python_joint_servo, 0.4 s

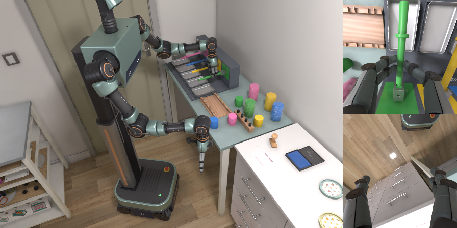R joints 17 1 86 1 -103 -90, 507 -246 931, 0 0 -100, 0 100 0, 126, tips 0 -75 146, 12 74 147, -12 74 147. L joints 14 36 83 36 -98 -62, 482 459 966, 2 -2 -100, -53 85 -2, 9, tips 0 14 145, 12 -11 146, -12 -12 146. Torso joints 873. Base. Camera 630 -1058 1976, -23 71 -66, 97 22 -10
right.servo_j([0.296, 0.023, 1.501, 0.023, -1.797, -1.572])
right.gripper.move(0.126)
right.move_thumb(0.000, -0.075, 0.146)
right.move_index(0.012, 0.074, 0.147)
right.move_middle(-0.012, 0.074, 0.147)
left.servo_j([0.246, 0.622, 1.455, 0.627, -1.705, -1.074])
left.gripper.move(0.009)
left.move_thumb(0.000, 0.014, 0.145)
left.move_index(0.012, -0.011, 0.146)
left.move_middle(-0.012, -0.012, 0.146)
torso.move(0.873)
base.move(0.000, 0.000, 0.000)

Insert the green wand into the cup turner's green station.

right.servo_j([0.296, 0.022, 1.501, 0.022, -1.798, -1.572])
left.servo_j([0.242, 0.621, 1.457, 0.625, -1.701, -1.072])
left.gripper.move(0.015)
left.move_thumb(0.000, 0.018, 0.145)
left.move_index(0.012, -0.015, 0.146)
left.move_middle(-0.012, -0.016, 0.146)
